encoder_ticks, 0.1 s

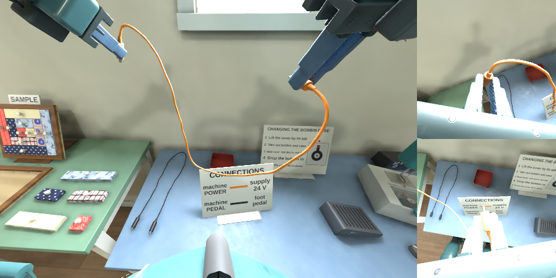R joints 132 42 -72 115 -66 103 60, 335 -124 476, 46 12 -88, 35 -93 5, 12. L joints 116 51 -59 119 81 -104 27, 427 203 504, 79 -4 -62, -38 -81 -44, 13. Torso joints 309. Base. Head 3 38. Camera 116 5 530, 79 4 -62, 5 -100 0
3545,2523,1233,3360,1297,3219,2730,12,3364,2625,1374,3405,2971,860,2361,13,309,0,0,2048,2081,2480

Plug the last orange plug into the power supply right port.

3545,2523,1233,3360,1298,3219,2730,0,3364,2624,1374,3405,2971,860,2361,0,309,-1,-11,2046,2081,2480
